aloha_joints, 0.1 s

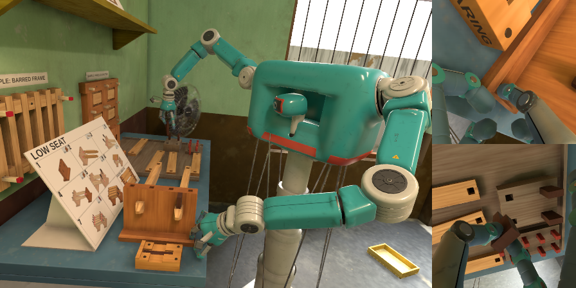R joints 3 121 -57 101 -67 41 -8, 190 -691 180, -7 -14 -99, -99 9 6, 6, tips 0 -10 122, 80 0 120, 0 9 122, -80 0 120. L joints 50 25 -74 71 -92 27 7, 492 -7 30, 20 -71 -68, 81 -27 52, 5, tips 0 0 123, 19 0 91, 0 -19 91, -19 0 91. Torso joints 592. Base. Camera 866 456 505, -64 -70 -31, -76 65 10
[0.878, 0.439, -1.291, 1.233, -1.609, 0.471, 0.127, 0.04, 0.000, 0.000, 0.123, 0.019, 0.000, 0.091, 0.000, -0.019, 0.091, -0.019, 0.000, 0.091, 0.057, 2.119, -0.994, 1.768, -1.176, 0.708, -0.132, 0.05, 0.000, -0.010, 0.122, 0.080, 0.000, 0.120, 0.000, 0.009, 0.122, -0.080, 0.000, 0.120, 0.592, 0.000, 0.000, 0.000]

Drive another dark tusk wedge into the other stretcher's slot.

[0.877, 0.436, -1.291, 1.227, -1.608, 0.473, 0.123, 0.04, 0.000, -0.001, 0.122, 0.019, 0.000, 0.092, 0.000, -0.020, 0.091, -0.019, 0.000, 0.092, 0.076, 2.115, -0.944, 1.819, -1.272, 0.748, -0.334, 0.00, 0.000, 0.006, 0.111, 0.075, 0.000, 0.122, 0.000, -0.016, 0.103, -0.075, 0.000, 0.122, 0.592, 0.000, 0.000, 0.000]
